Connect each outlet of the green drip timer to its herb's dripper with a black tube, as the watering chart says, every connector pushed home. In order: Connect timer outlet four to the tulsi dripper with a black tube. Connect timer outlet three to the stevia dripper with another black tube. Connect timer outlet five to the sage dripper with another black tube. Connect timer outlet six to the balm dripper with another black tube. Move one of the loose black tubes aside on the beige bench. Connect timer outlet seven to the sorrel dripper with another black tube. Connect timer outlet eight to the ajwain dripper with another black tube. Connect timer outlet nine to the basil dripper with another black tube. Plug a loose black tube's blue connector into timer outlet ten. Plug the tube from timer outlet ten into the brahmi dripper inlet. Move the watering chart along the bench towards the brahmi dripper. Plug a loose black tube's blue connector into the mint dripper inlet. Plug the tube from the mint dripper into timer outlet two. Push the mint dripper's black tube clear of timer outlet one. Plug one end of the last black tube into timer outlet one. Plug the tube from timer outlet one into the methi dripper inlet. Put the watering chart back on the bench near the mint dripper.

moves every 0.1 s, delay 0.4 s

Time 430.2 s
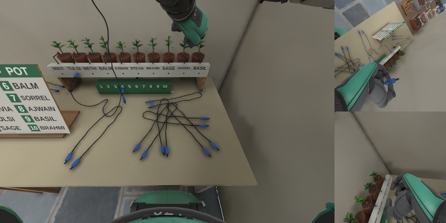C550 R514531364478560577596525508015t517527606i517568608m506543574r490540566l479539560e577504293 L432450366481530593536413535001t518463606i519440607m507455562r490456555l478458551e441474274 E500543

hold
hold
hold
hold
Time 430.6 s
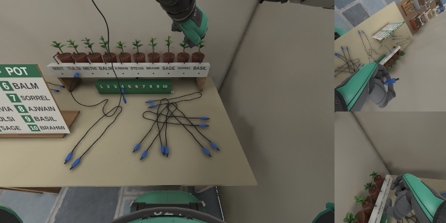C550 R514531364478560577596525508015t517527606i517568608m506543574r490540566l479539560e577504293 L432450366481530593536413535001t518463606i519440607m507455562r490456555l478458551e441474274 E500543

hold
Lt502490494m500500501l501500500
hold
hold
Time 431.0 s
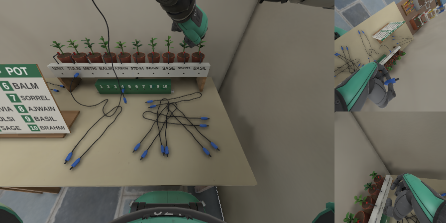C550 R514531364478560577596525508015t517527606i517568608m506543574r490540566l479539560e577504293 L432450366481530593536413535001t518463606i519440607m507455562r490456555l478458551e441474274 E500543

hold
hold
hold
hold
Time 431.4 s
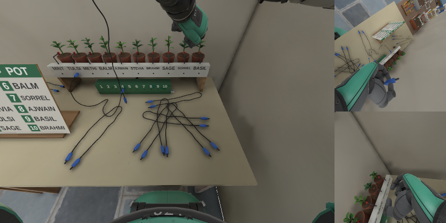C550 R514531364478560577596525508015t517527606i517568608m506543574r490540566l479539560e577504293 L432450366481530593536413535001t518463606i519440607m507455562r490456555l478458551e441474274 E500543

hold
hold
hold
hold
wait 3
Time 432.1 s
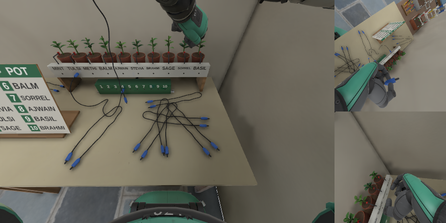C550 R514531364478560577596525508015t517527606i517568608m506543574r490540566l479539560e577504293 L432450366481530593536413535001t519463606i519440607m507455562r490456555l478458551e441474274 E500543

hold
hold
hold
hold
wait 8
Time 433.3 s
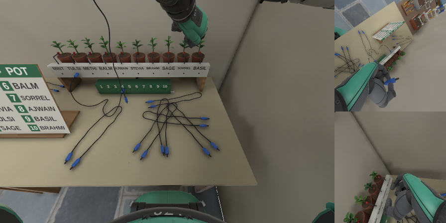C550 R514531364478560577596525508015t517527606i517568608m506543574r490540566l479539560e577504293 L432450366481530593536413535001t519463606i519440607m507455562r490456555l478458551e441474274 E500543

hold
hold
hold
hold
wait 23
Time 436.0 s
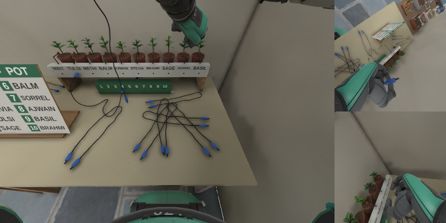C550 R514531364478560577596525508015t517527606i517568608m506543574r490540566l479539560e577504293 L432450366481530593536413535001t519463606i519440607m507455562r490456555l478458551e441474274 E500543

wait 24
Lt501491496r500501500
hold
hold
hold
hold
hold
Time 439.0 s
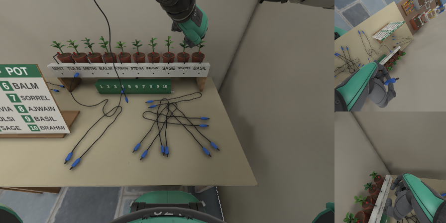C550 R514531364478560577596525508015t517527606i517568608m506543574r490540566l479539560e577504293 L432450366481530593536413535001t519463606i519440607m507455562r490457555l478458551e441474274 E500543

hold
hold
hold
hold
